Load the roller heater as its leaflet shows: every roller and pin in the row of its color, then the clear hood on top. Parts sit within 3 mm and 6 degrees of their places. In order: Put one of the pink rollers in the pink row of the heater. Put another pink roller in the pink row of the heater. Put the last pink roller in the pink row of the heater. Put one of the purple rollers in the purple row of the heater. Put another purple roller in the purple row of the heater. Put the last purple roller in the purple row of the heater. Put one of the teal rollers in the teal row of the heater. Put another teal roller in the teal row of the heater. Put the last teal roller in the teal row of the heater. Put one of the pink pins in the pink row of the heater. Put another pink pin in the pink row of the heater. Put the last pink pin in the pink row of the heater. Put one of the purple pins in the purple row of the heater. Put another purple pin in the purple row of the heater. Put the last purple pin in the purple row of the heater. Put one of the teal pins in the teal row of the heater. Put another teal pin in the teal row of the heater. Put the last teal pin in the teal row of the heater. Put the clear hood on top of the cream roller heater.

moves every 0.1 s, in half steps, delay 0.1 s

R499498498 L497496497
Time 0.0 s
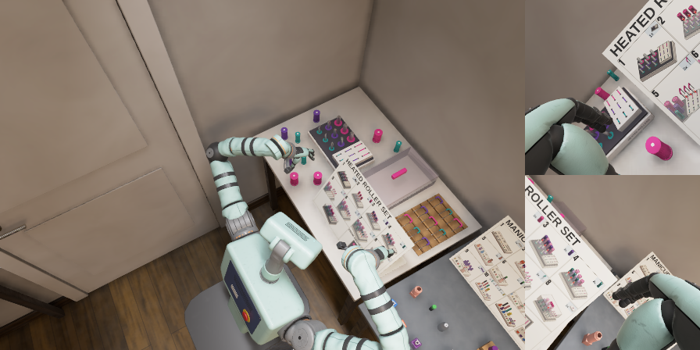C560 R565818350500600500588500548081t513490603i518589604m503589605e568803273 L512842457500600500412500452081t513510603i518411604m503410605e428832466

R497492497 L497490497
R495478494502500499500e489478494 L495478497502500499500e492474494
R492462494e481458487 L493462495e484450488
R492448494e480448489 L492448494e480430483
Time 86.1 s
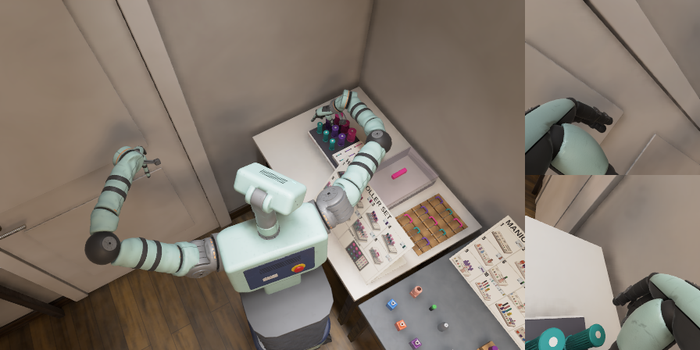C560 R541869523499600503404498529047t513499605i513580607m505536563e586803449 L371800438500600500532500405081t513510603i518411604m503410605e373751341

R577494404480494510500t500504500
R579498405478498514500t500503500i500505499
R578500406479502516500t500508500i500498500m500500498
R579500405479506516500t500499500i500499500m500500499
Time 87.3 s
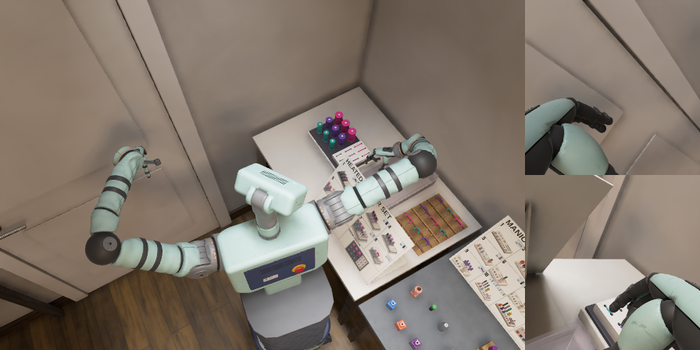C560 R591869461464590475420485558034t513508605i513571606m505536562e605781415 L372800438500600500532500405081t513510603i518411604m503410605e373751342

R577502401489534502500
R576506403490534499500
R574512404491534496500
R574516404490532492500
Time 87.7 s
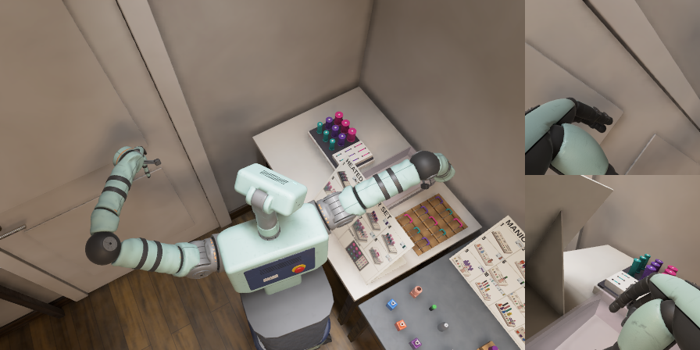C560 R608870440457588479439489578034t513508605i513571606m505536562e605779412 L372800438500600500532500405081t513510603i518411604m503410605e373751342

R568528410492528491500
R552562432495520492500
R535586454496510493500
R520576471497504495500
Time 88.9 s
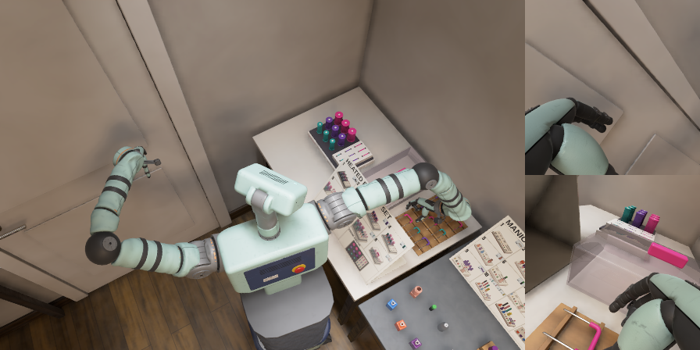C560 R624890420460590482455498589034t513508605i513571606m505536562e610797413 L372800438500600500532500405081t513510603i518411604m503410605e373751342

hold
hold
R481512488
R464526480
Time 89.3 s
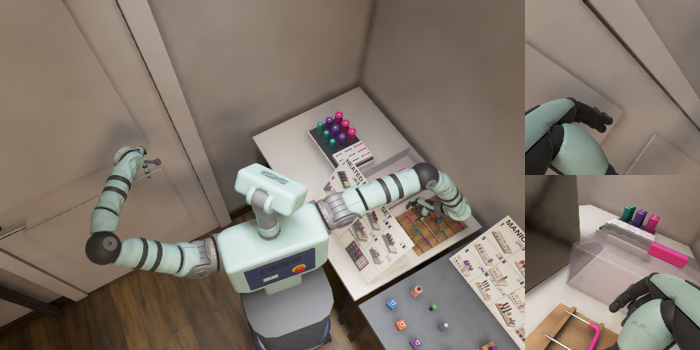C560 R622892420460590482455498589034t513508605i513571606m505536562e610797413 L372800438500600500532500405081t513510603i518411604m503410605e373751342

R476528484
R495524496
R506514501498498501500
R508504505
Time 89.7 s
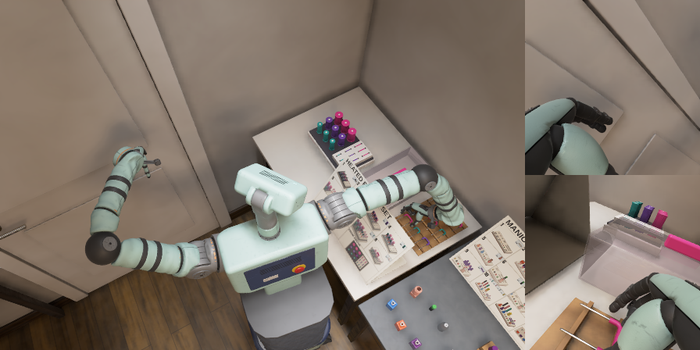C560 R620898418460590482454498589034t513508605i513571606m505536562e610801413 L372800438500600500532500405081t513510603i518411604m503410605e373751342

hold
R500498500
Rt500502500i500498500
Rt500504500i500496500
Ri500496500
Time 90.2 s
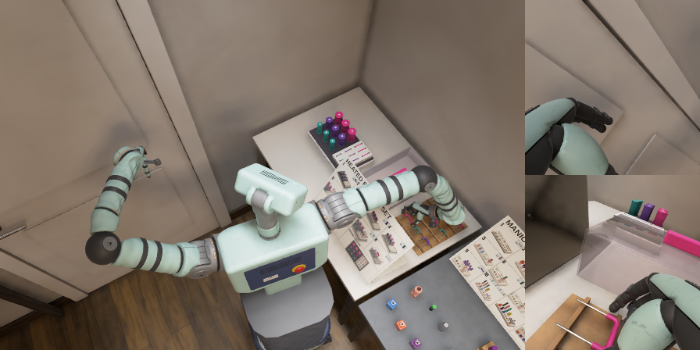C560 R621898419460590481454498589033t513508605i513571606m505536562e610802413 L372800438500600500532500405081t513510603i518411604m503410605e373751342

Rt500504500i500496500
Rt500504500i500495500
Rt500504500i500495500
Rt500504500i500495500
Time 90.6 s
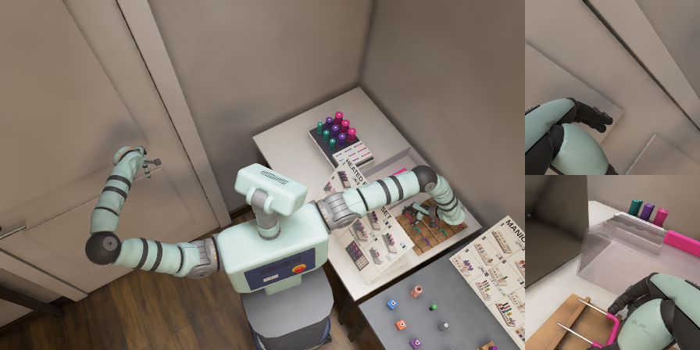C560 R621898419460590481454498589026t513513605i513565606m505536562e610802413 L372800438500600500532500405081t513510603i518411604m503410605e373751342

Rt500502500i500498500
Rt500506499i500494499m500500498
Rt500507499i500493499m500500497
Rt500508499i501492499
Ri501492499m500500497
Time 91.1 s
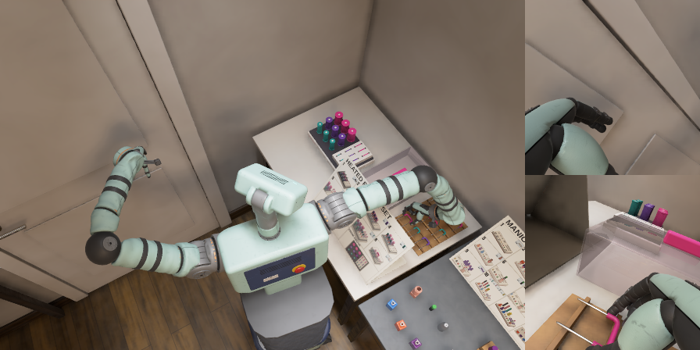C560 R621898419460590481454498589024t513514605i512564605m505536559e610802413 L372800438500600500532500405081t513510603i518411604m503410605e373751342

Rm500500497
hold
Rm500500497
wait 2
R506482501512500481500
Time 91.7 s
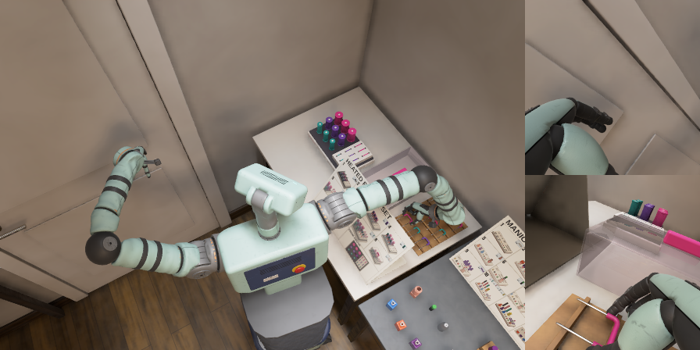C560 R621898419460590481454498589024t513514605i513564606m505536555e610802413 L372800438500600500532500405081t513510603i518411604m503410605e373751342

R513470506520500461500m500501499
R513470506523500455500
R508478502523500457500
R502488499518500465500
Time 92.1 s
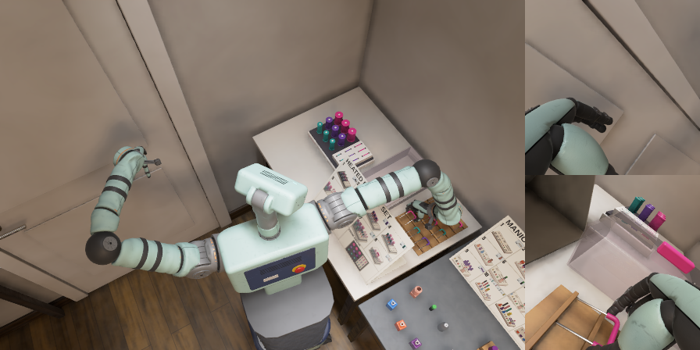C560 R624894421490599497454498589024t513514605i513563606m505537554e609788412 L372800438500600500532500405081t513510603i518411604m503410605e373751342

R495498496514500474500
R491502494512500478500
R491502494510500479500
R487498491507500489500
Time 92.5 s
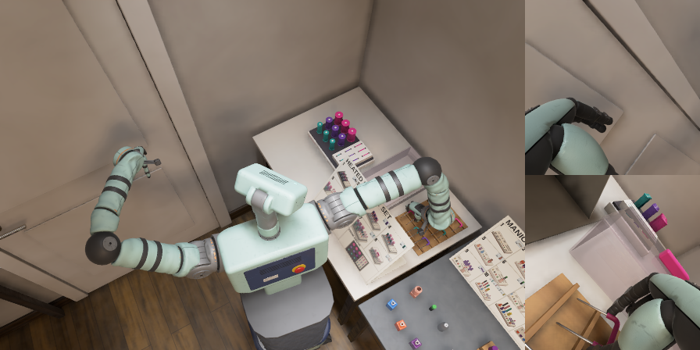C560 R624894420508599507453498588024t513514605i513563606m505537554e608785411 L372800438500600500532500405081t513510603i518411604m503410605e373751342

R484496489
R485488491
R487480494
R486480492
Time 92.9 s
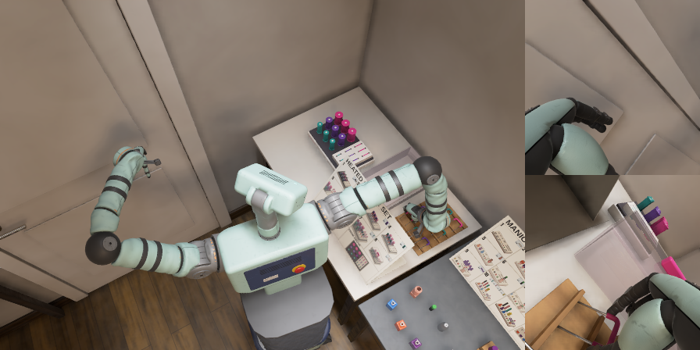C560 R621892419509599508453497588024t513514605i513563606m505537554e607782411 L372800438500600500532500405081t513510603i518411604m503410605e373751342

R486480492
R489480493
R495476496
R498464497
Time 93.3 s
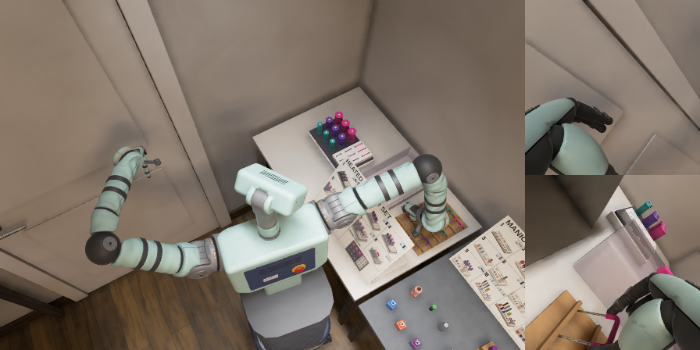C560 R618888418509599508453497588024t513514605i513563606m505537554e606778410 L372800438500600500532500405081t513510603i518411604m503410605e373751342

R500446500502496499500
R494418509508482497500
R486398523517466497500
R475410547521460496500
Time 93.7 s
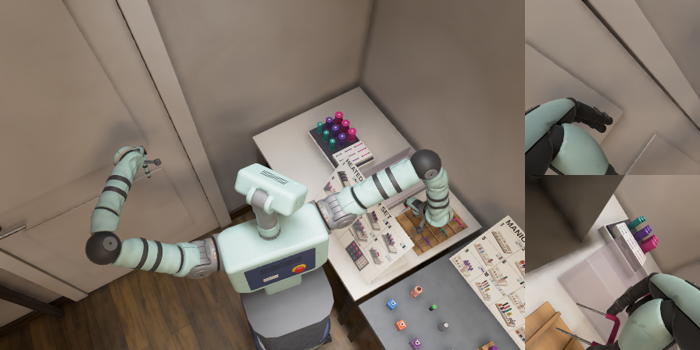C560 R617872420510598515442494581024t513514605i513563606m505537554e600765407 L372800438500600500532500405081t513510603i518411604m503410605e373751342

R465434567521458496500
R459458585520458494500
R456474599520458494500
R451484606521458496500
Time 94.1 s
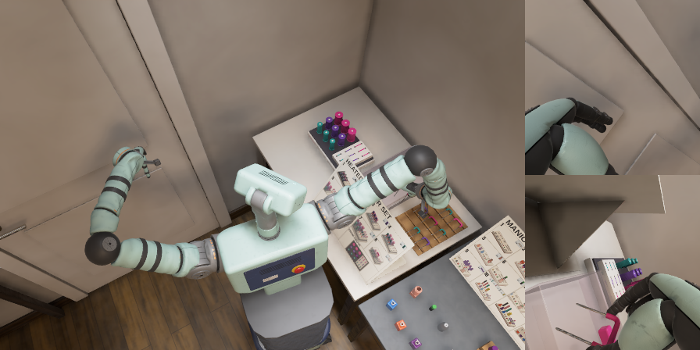C560 R609862439507594532419487558024t513514605i513563606m505537554e596758405 L372800438500600500532500405081t513510603i518411604m503410605e373751342

R451490606523458495500
R450494605523458495500
R452496604520458494500
R452498604520460494500
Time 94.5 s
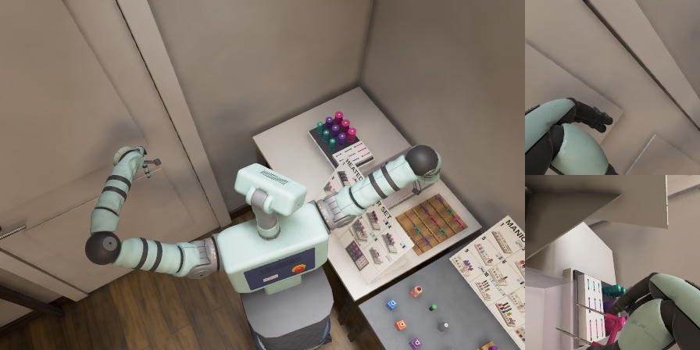C560 R598861463498588547405484526024t513514605i513563606m505537554e599764408 L372800438500600500532500405081t513510603i518411604m503410605e373751342

R450498605523460495500
R450498605523458495500
R453498605522460493500
R453498605522460493500
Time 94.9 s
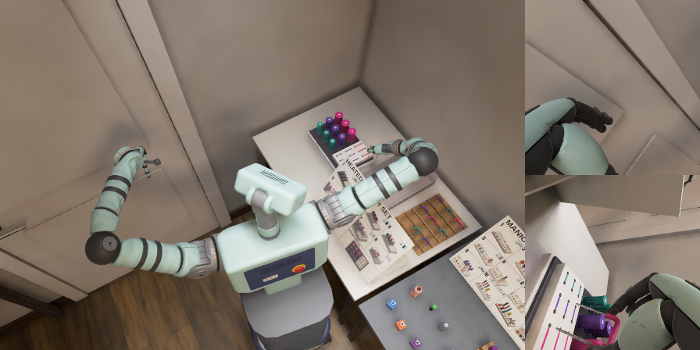C560 R587861487485580558401486493024t513514605i513563606m505537554e604778415 L372800438500600500532500405081t513510603i518411604m503410605e373751342

R454502600522460493500t502508499
R467530575520460494500
R478558547520462494500
R488564522516470495500
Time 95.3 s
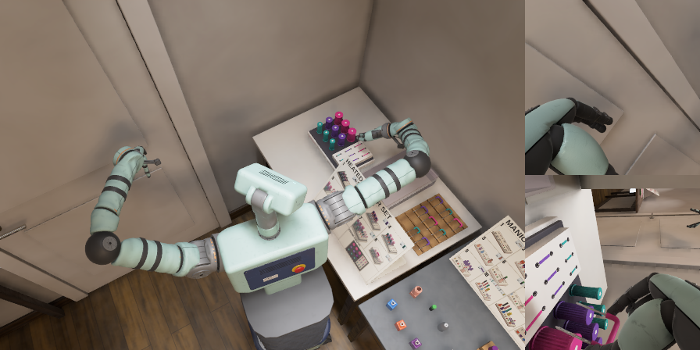C560 R579868504469572562408494461024t514514605i513564606m505537554e604801426 L372800438500600500532500405081t513510603i518411604m503410605e373751342

R498554504511480495500
R500530496508490497500
hold
Rt499508499
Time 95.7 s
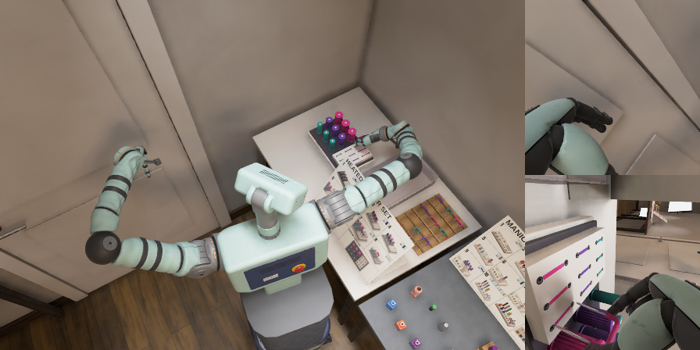C560 R579876505464569563412498452024t514514605i513564606m505537554e603808429 L372800438500600500532500405081t513510603i518411604m503410605e373751342

R499496498499500498500
R499498498
hold
hold
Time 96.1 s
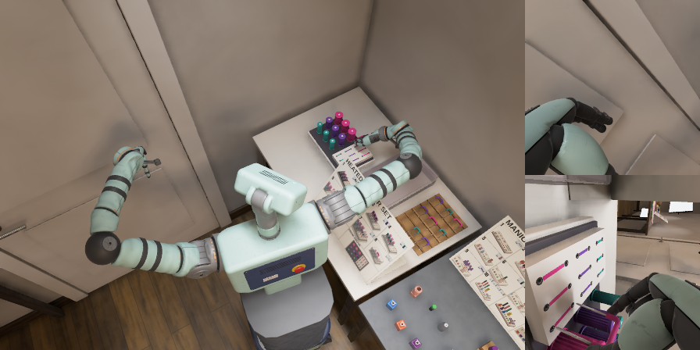C560 R578876505464570562412498452024t513514605i513564606m505537554e602808429 L372800438500600500532500405081t513510603i518411604m503410605e373751342

hold
R500494496
hold
hold
hold
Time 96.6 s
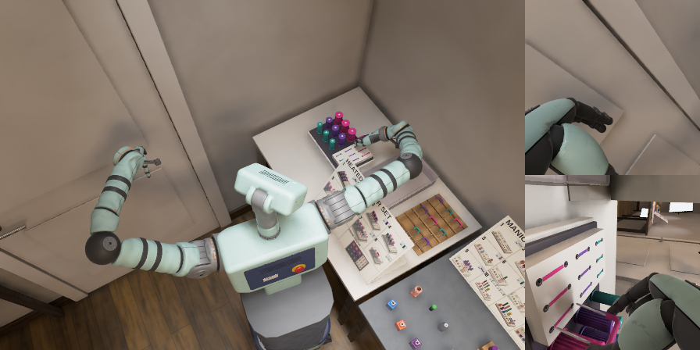C560 R579875505464570562412498452024t513514605i513564606m505537554e603808429 L372800438500600500532500405081t513510603i518411604m503410605e373751342

R501500497512502504500e503498493
R500502496523502509500
R500502496517500508500
R500500496507500503500
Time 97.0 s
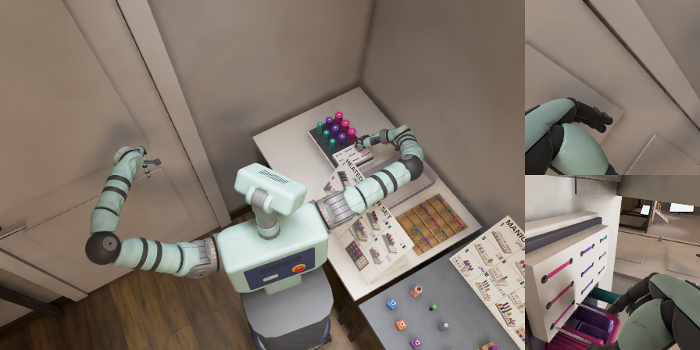C560 R579876505462561570412499452024t513514605i513564606m505537554e603809427 L372800438500600500532500405081t513510603i518411604m503410605e373751342

R499500498
R499500498
R498504497
R498504497
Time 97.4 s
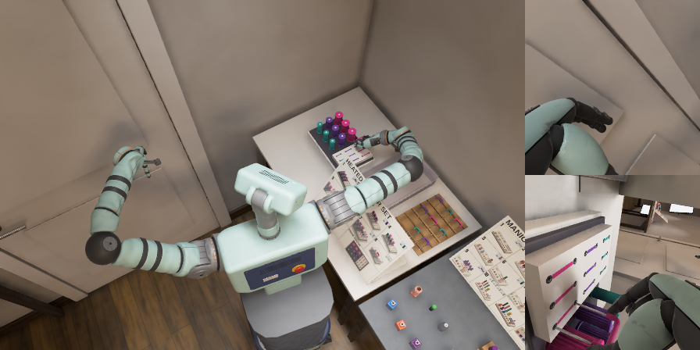C560 R578877505462561570412499453024t513514605i513564606m505537554e603809428 L372800438500600500532500405081t513510603i518411604m503410605e373751342

R499500498
hold
hold
R501508497
R499520498
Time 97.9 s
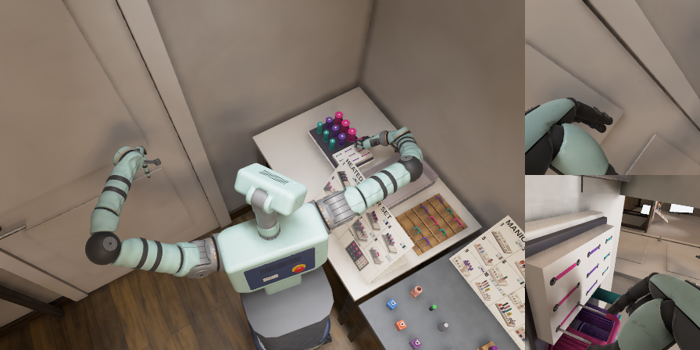C560 R578878505462560570412499453024t513514605i513564606m505537554e603811428 L372800438500600500532500405081t513510603i518411604m503410605e373751342

R499516498
R499508498t500506499i500494499
Rt500502500i500498500
Rt500499500i500501500
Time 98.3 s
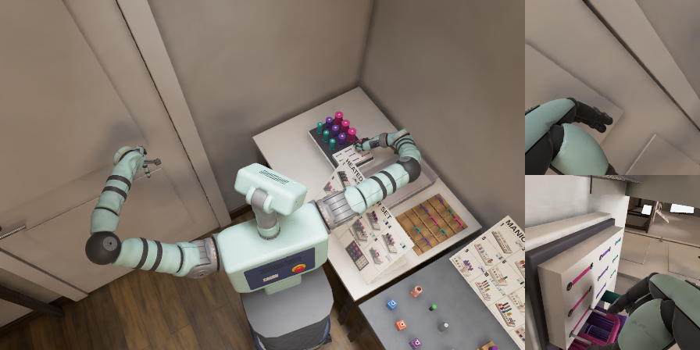C560 R579882505462561570412499453025t513514605i513564605m505537554e603813428 L372800438500600500532500405081t513510603i518411604m503410605e373751342

Rt500499500i500501500
Rt500498500i500502500
Rt500498500i500502500
Rt500497500i500503500
Rt500498500i500503500m500500502
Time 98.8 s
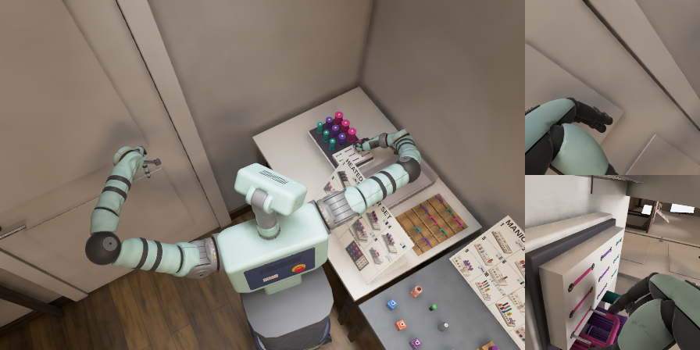C560 R578882505462561570412499453028t513511605i513566606m505537554e603813428 L372800438500600500532500405081t513510603i518411604m503410605e373751342

Rm500500505
Rm500499506
Rm500499506
hold
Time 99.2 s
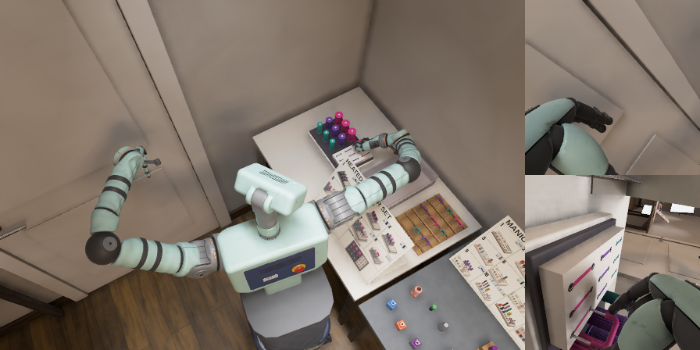C560 R578882505462561570412499453031t513510605i512569606m505537559e603813428 L372800438500600500532500405081t513510603i518411604m503410605e373751342

Rm500500502
hold
hold
R501472497
R501446494500502500500t500498500i500502500
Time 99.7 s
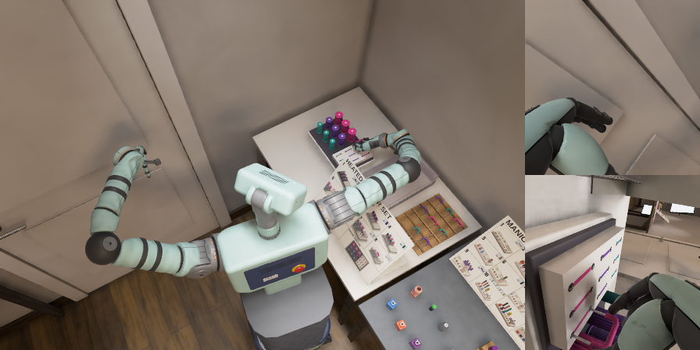C560 R579880505462560570412499453031t513510605i512569606m505536562e603811428 L372800438500600500532500405081t513510603i518411604m503410605e373751342

R510430482494508502500
R523428462489516505500
R545450433483528506500
R562478411475536509500
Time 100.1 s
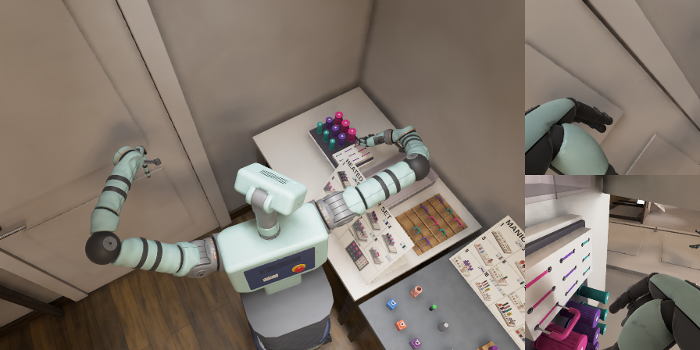C560 R585867497470565569406494465033t513508605i512571606m505536562e606794420 L372800438500600500532500405081t513510603i518411604m503410605e373751342

R570492401471540511500
R572496400471542511500
R573496402473542510500
R573496402472542508500
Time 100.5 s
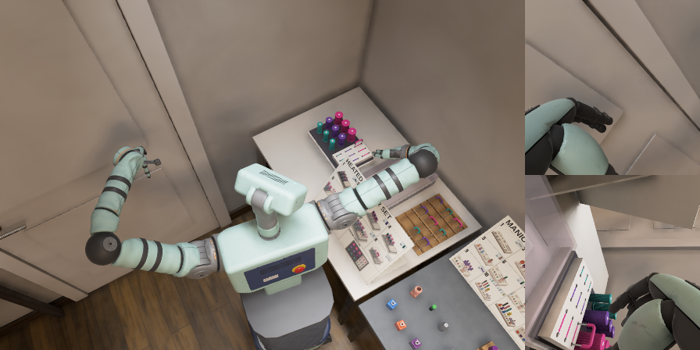C560 R601867475485578561402482499033t513508605i512571606m505536562e604779415 L372800438500600500532500405081t513510603i518411604m503410605e373751342

R572494400470542509500
R572494400471542511500
R573498402471540511500
R574504404472540508500
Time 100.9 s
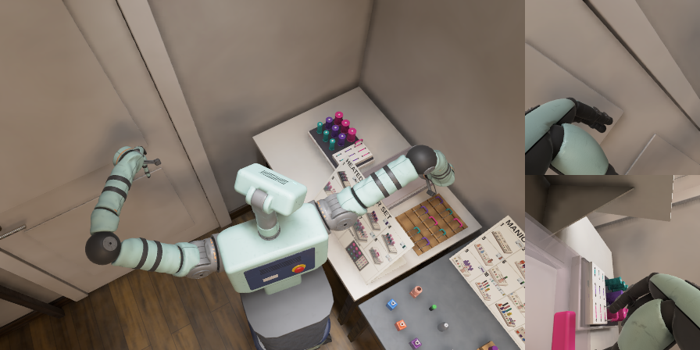C560 R617867454496589546409479535033t513508605i512571606m505536562e602773414 L372800438500600500532500405081t513510603i518411604m503410605e373751342

R574510404472542508500
R571518406470542509500
R567536411470542509500
R562552418472542508500
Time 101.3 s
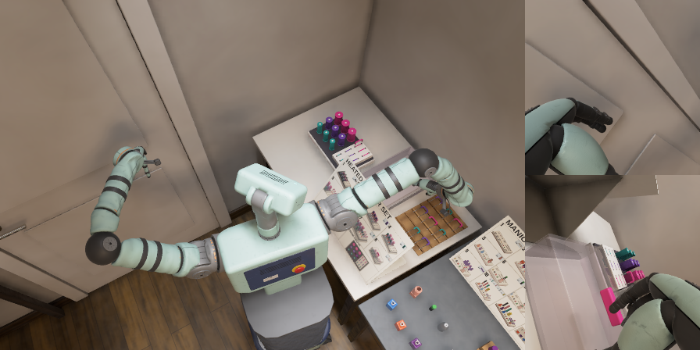C560 R633872433501597525426484566033t513508605i512571606m505536562e605779413 L372800438500600500532500405081t513510603i518411604m503410605e373751342

R559568425472542508500
R553578431472542508500
R538566448477534505500
R524548466485522502500
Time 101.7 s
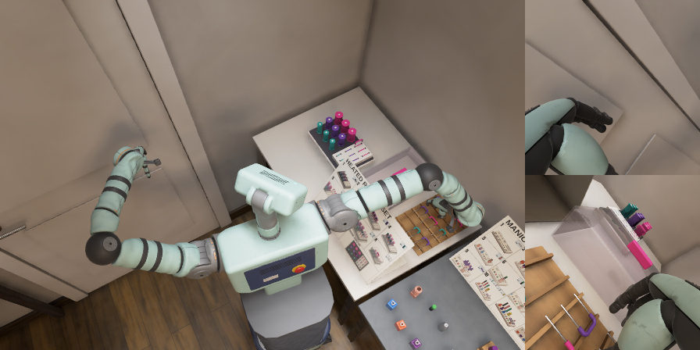C560 R645887418499600506450495586033t513508605i512571606m505536562e611793407 L372800438500600500532500405081t513510603i518411604m503410605e373751342

R511524484493512500500
R501506494
hold
R497498499500500500500
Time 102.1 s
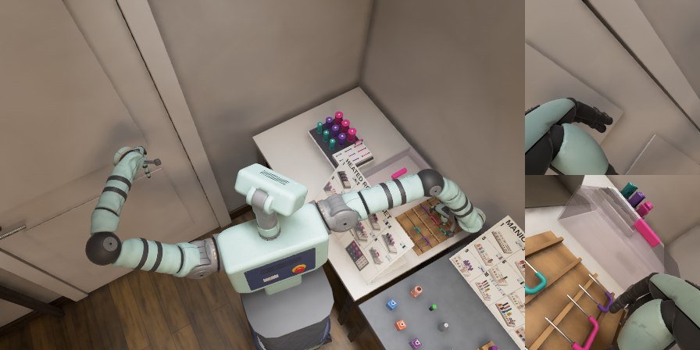C560 R646891415499600502454497589033t513508605i512571606m505536562e612796406 L372800438500600500532500405081t513510603i518411604m503410605e373751342

hold
R497498499
R487510494
R476524489500498500500
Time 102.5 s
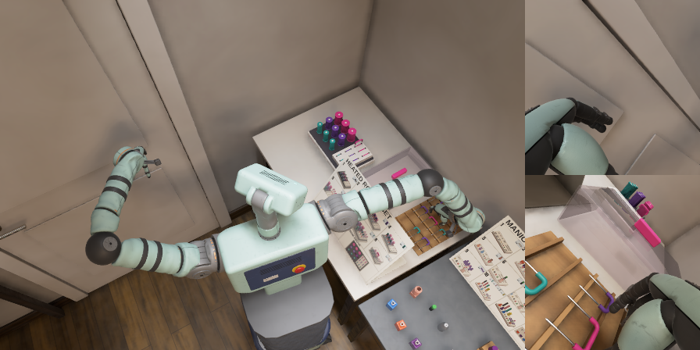C560 R645892415499600502454497589033t513508605i512571606m505536562e612796406 L372800438500600500532500405081t513510603i518411604m503410605e373751342

R483528492
R497524499
R507514503
R508506502
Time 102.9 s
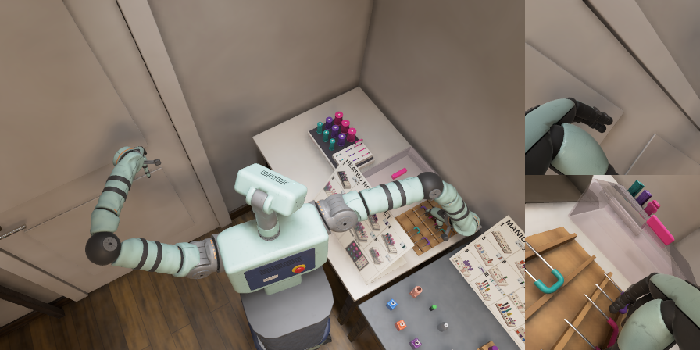C560 R644898415498600502454497589033t513508605i512571606m505536562e612800405 L372800438500600500532500405081t513510603i518411604m503410605e373751342

hold
R500496500
Rt500502500i500498500
Rt500505500i500496500
Ri500496500
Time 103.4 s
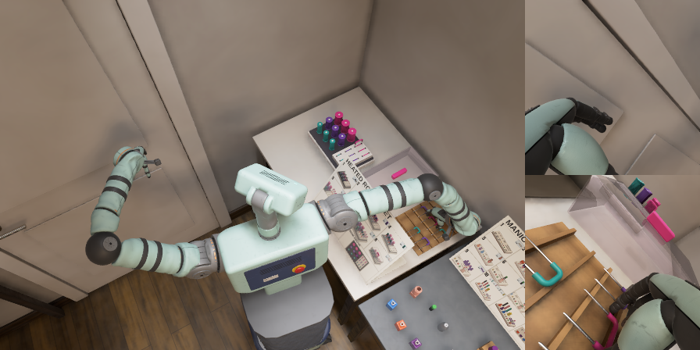C560 R645898415499600502454497589032t513508605i512570606m505536562e613801405 L372800438500600500532500405081t513510603i518411604m503410605e373751342

Rt500504500i500495500
Rt500504500i500495500
Rt500504500i500495500
Rt500500499i500498500
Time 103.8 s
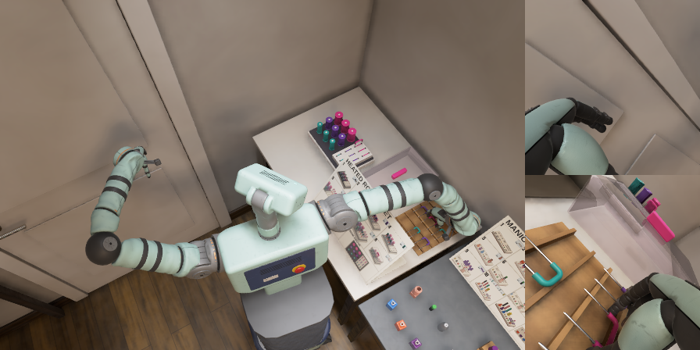C560 R645898415499600502454497589025t513513605i512565606m505536562e613801405 L372800438500600500532500405081t513510603i518411604m503410605e373751342

Rt500504499i501495499
Rt500507499i501493499m500500497
hold
Rt500508499i500493499
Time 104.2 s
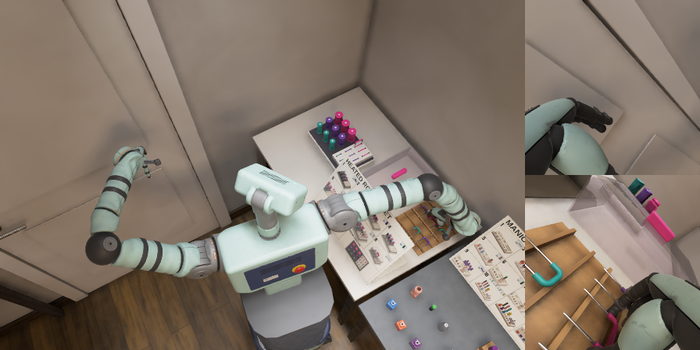C560 R645898415499600502454497589024t513513604i513564605m505536560e613801405 L372800438500600500532500405081t513510603i518411604m503410605e373751342

Rt501507499m500500497
hold
Rm500500497
hold
